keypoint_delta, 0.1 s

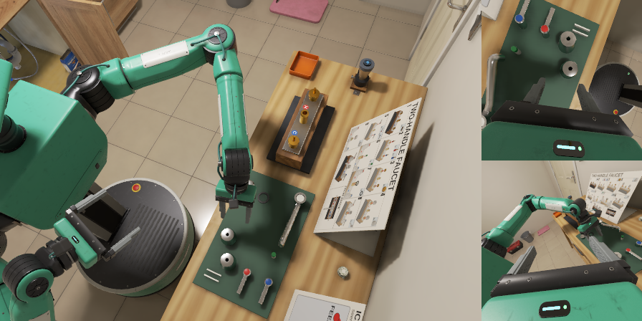R -338 757 247, 61 35 71, 68 23 -69, 110. L -93 1038 322, -9 90 -43, -97 1 23, 66. Base. Camera 1937, -7 90 44, 100 7 0

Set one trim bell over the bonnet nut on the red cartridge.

R500500500 L476512482513496477517496501 B500500500
